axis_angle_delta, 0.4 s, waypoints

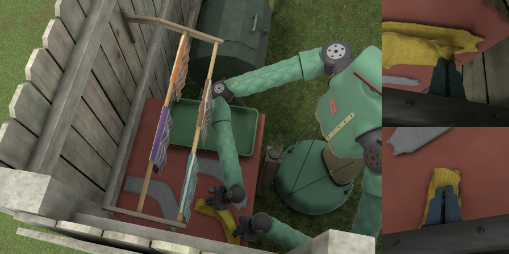R 805 164 73, 62 -15 -77, -24 -97 0, 3. L 715 338 73, 49 -6 -87, 12 99 0, 3. Base. Camera 842 548 1820, -3 -41 -91, -97 24 -8

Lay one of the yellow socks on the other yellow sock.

right position: 1.3 0.6 -2.7; rotation: 0.22 -0.97 0.09 0.2; gripper: 0.1
left position: 1.2 0.0 -2.7; rotation: -0.09 -0.99 -0.13 0.2; gripper: 0.0
base: 0.0 0.0 0.0
